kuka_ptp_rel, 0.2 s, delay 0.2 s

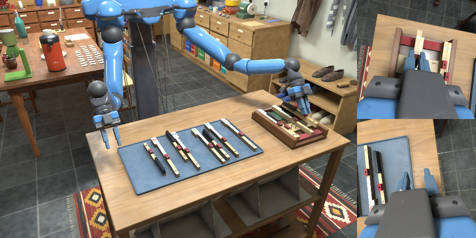R joints 22 33 100 14 -98 -17, 653 -394 128, 61 1 -79, 2 -100 0, 34. L joints 23 59 46 16 -71 -25, 797 467 117, 62 -2 -79, -2 -100 1, 12. Torso joints 546. Base. Camera 1559 -524 775, -78 35 -52, 43 90 -2

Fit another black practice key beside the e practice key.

L: PTP_REL {A1 -0.03, A2 -0.32, A3 0.16, A4 -0.11, A5 0.27, A6 -0.72}
L: GRIP(0.0)
